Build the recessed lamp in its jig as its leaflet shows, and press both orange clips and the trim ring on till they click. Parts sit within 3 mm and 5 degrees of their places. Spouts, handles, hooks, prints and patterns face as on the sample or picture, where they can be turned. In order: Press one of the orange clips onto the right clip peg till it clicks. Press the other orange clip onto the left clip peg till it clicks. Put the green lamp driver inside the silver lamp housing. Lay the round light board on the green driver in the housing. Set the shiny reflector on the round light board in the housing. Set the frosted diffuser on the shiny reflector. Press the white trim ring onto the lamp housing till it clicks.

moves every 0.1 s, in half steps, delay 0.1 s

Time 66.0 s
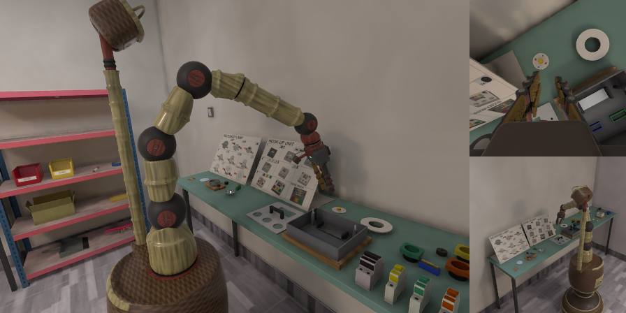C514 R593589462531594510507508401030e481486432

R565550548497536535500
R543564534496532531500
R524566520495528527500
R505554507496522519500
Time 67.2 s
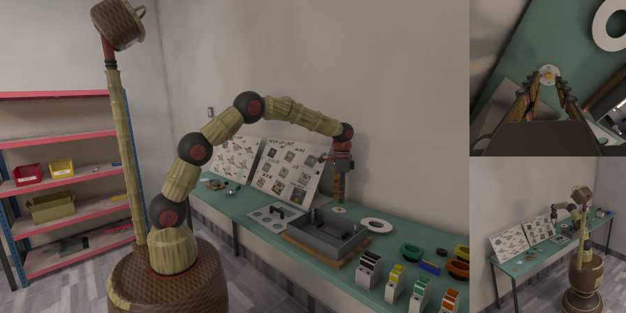C514 R606607471500600500472500404030e510506442

hold
R496496503
hold
hold
R496496501
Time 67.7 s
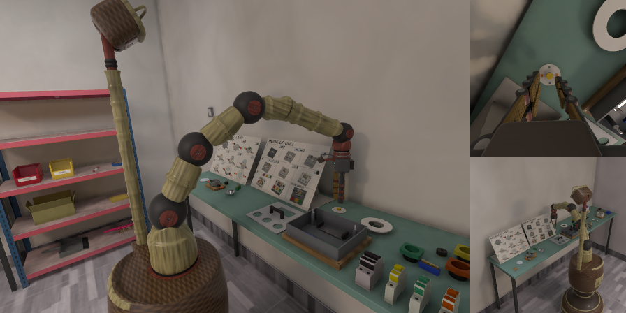C514 R606607472500600500472500404030e510506442

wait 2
R495506497
R493518495
R493528493
R495530495
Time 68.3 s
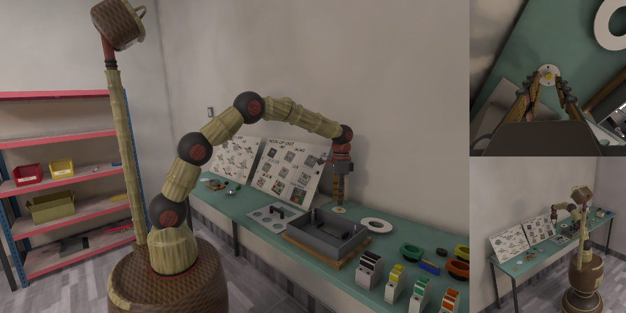C514 R605611471501600500472500404030e510506442

R495528497
R498522500500500500479
R498512500
R498504500
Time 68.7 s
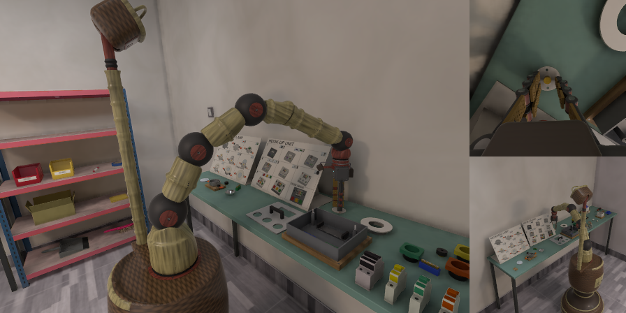C514 R605616471500600500472500404030e511508442

hold
hold
hold
hold
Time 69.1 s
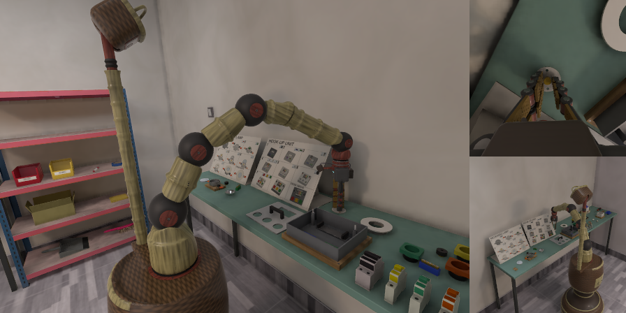C514 R605616471500600500472500404014e511508442

R498494500
R498478500501498496500
R496454499502494491500
R493424497504484481500
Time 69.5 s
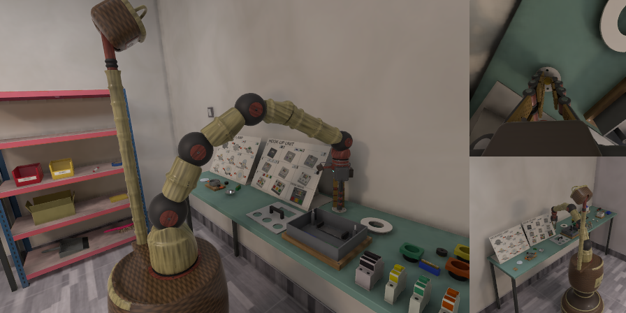C514 R605613471503600501474502403013e509505442

R489406494507474472500
R479394486507466464500
R465396476504464460500
R448412461500464459500
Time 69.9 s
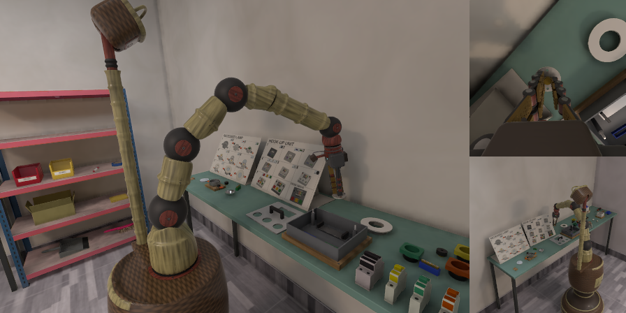C514 R602593468526596508497509400013e489490435

R430436453497466462500
R412464456493466467500
R400484471490466471500
R394496499490466480500
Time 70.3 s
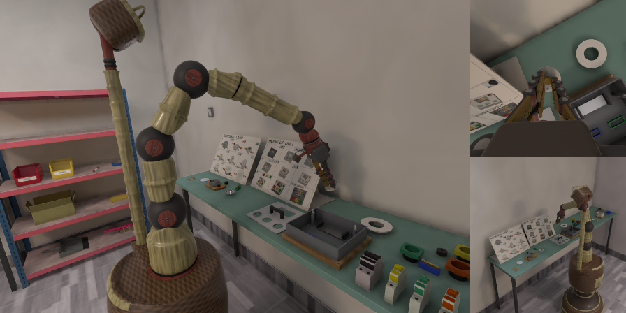C514 R585584460547587514523503403013e460481426

R392498530489466486500
R396496551490466492500
R400498563491464496500
R405496568493464497500
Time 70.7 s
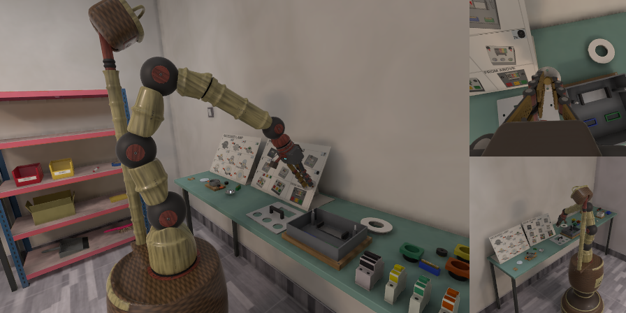C514 R564584468550584519545493411013e442479422

R406498574494464499500
R409496577494464499500
R412496579494462499500
R414496580496462499500
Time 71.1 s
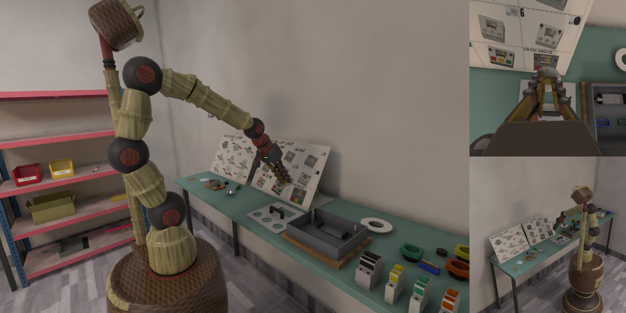C514 R546584484547584526566487426013e433479418

R414496582496462499500
R415496584496462499500
R417496586496462499500
R417498586498464498500
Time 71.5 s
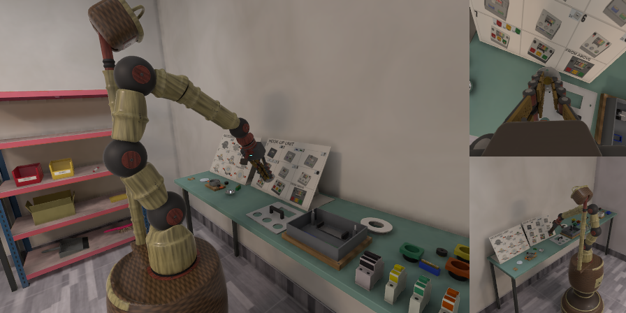C514 R528584501541585534582482446013e431479414

R417496588497462496500
R417496588497462496500
R419496587498462498500
R419500587498462498500
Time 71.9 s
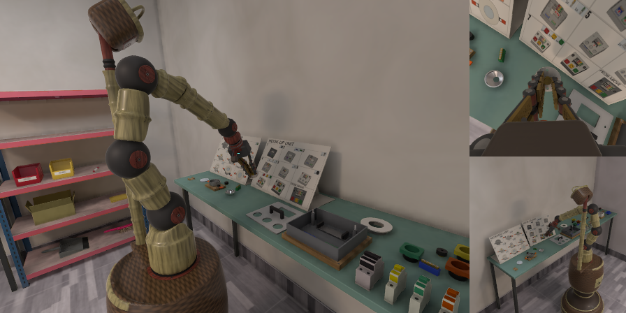C514 R512585518534584541592478469013e433479415

R419500587495462497500
R417502586493464497500
R417504586492464500500
R417506586486462503500
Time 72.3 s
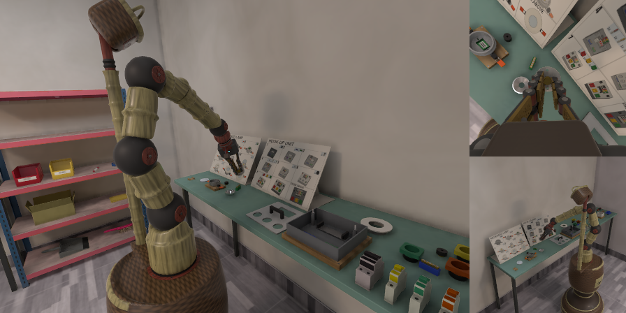C514 R496586536526586544596474495013e438478421

R419508585480462504500
R419512585473462507500
R419518585467462509500
R421524583463462509500
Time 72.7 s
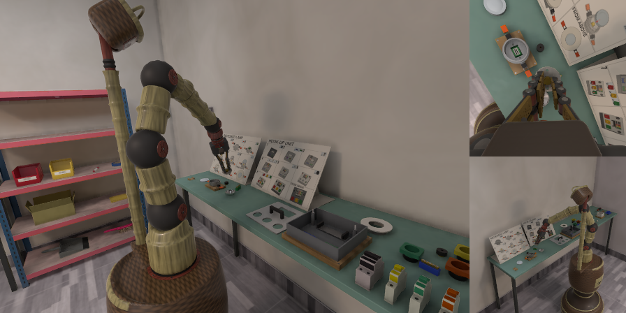C514 R480589553512594533595479525013e443480440

R424534578461462510500
R434542566463466509500
R445550552467470509500
R465548531474476505500
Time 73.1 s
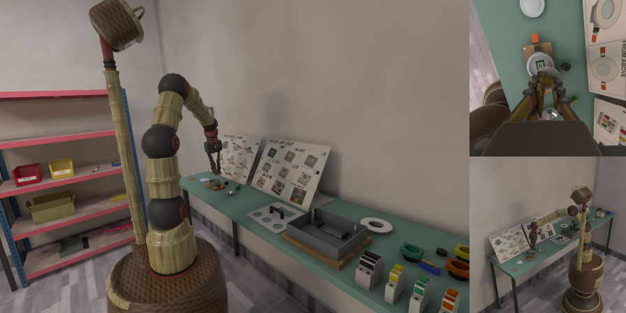C514 R466598567502600508586494550013e446487466

R482538514484482503500
R495520503493490504500
hold
hold
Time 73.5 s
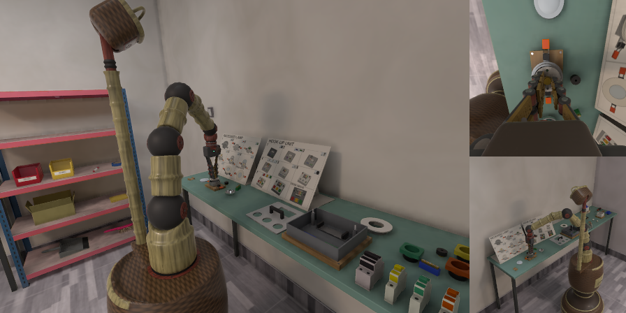C514 R464604569499600500582501558013e447491474

hold
hold
hold
R502496498502500498500
hold
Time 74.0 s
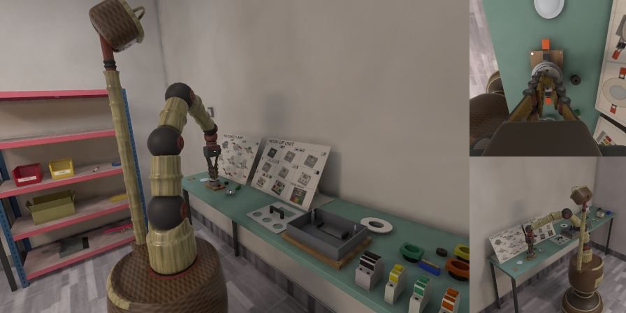C514 R464604569500600500582500558013e447491474

R501496496
hold
hold
hold
R499498496
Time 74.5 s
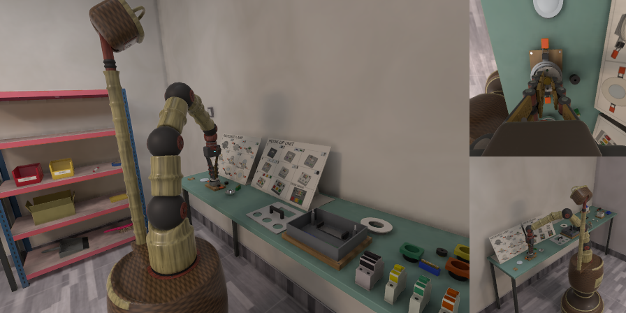C514 R464604569500600501582499558013e447491474

R497502495500498500500
R496506493
R499506494500498500500
R499506496500498500500
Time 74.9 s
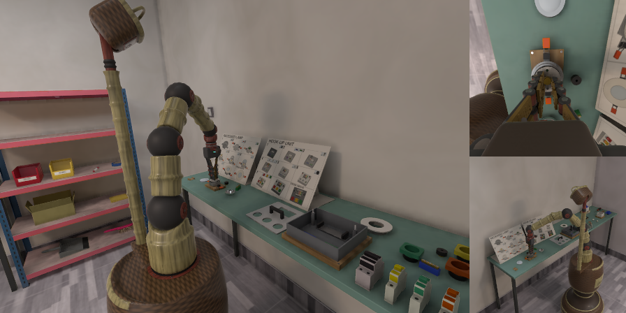C514 R464605569500600501581499559013e447491474

R500508498
R500508498
R500508498
R499508496
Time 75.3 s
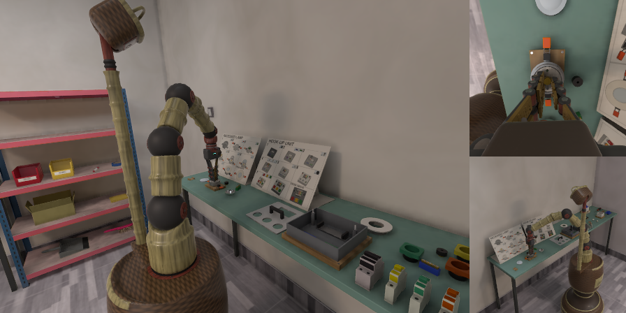C514 R464607569500600500581500559013e447492475

R499508496
R500506498
R500506498
R500506498
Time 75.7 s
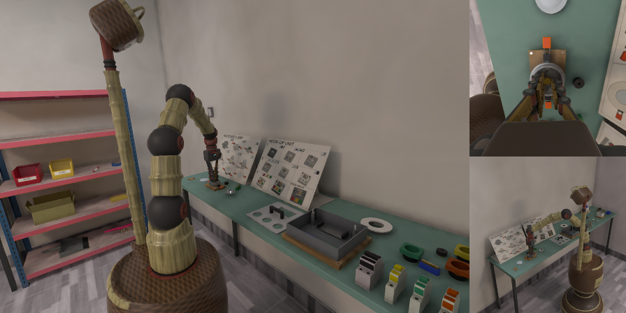C514 R464610569500600500581500559013e447493476

hold
R500496498
hold
hold
R499496496
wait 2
R500496498500500500510
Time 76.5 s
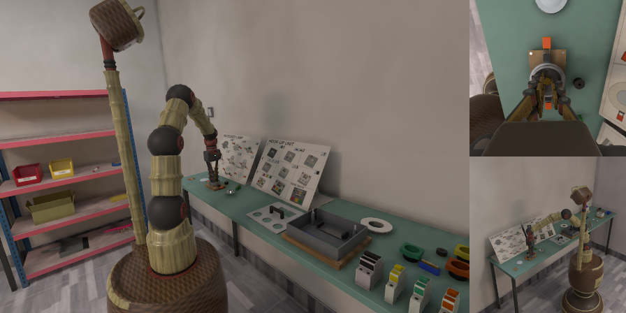C514 R464610569500600501581500559013e447493476

R502494498500500500506
hold
R502494500
hold
R502494498
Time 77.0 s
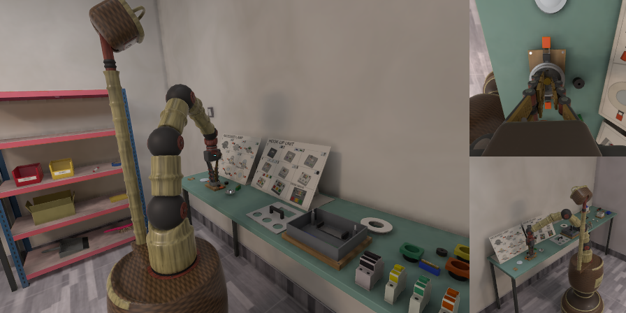C514 R464610569500600500581500559017e447493476

R502480498
R504462497502502500500
R508444490512514498500
R516438477524528495540
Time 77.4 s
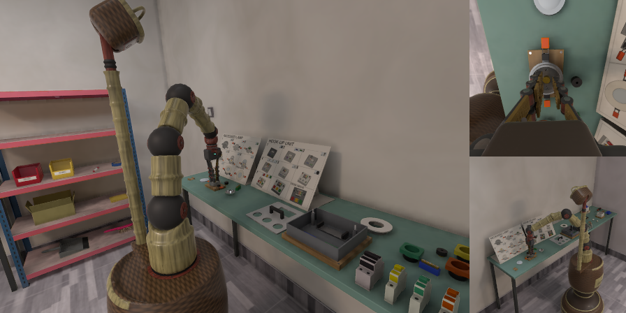C514 R465605569500600502581499558019e447490472

R531442451536540495540
R545454428542548496540
R556472411533554500540
R559488407517558505540
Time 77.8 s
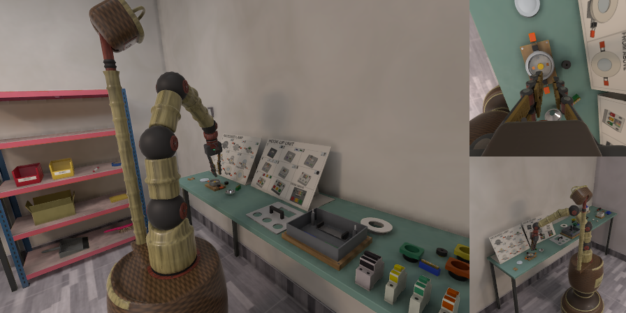C514 R472595558507596525594485530022e444481446

R561508406492558512540
R557520409471556518535
R545532426463548520500
R530540447467538517500
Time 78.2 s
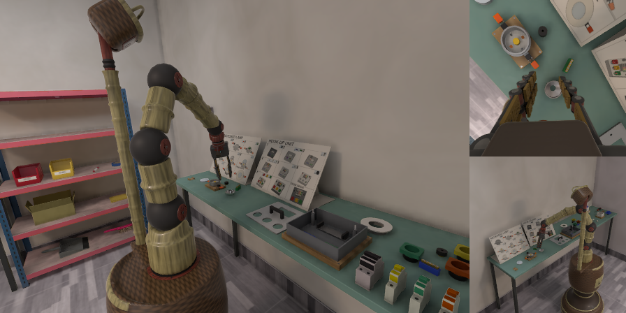C514 R484597540507599516599495491054e446481444

R514538469476526511500
R505526485485516505500
R501510494494508501500
hold
